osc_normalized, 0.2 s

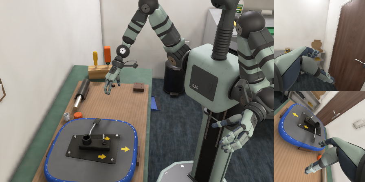R 367 -376 212, 1 -2 -100, 95 31 1, 81, tips 12 -8 104, 20 86 105, 5 87 106, -8 34 55. L 433 309 470, 75 -47 -47, -61 -76 -23, 81, tips 13 10 103, 18 -89 104, 3 -89 105, -11 -90 102. Base. Camera 944 594 992, -49 -65 -58, -81 59 2

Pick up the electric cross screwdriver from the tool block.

[-0.084, -0.155, 0.057, 0.004, -0.002, -0.225, -1.00, 0.000, 0.000, 0.000, 0.000, 0.000, 0.000, 0.000, 0.000, 0.000, 0.000, 0.000, 0.000, 0.000, 0.000, 0.000, 0.000, 0.000, 0.000, -1.00, 0.000, 0.000, 0.000, 0.000, 0.000, 0.000, 0.000, 0.000, 0.000, 0.000, 0.000, 0.000, 0.000, 0.000, 0.000]
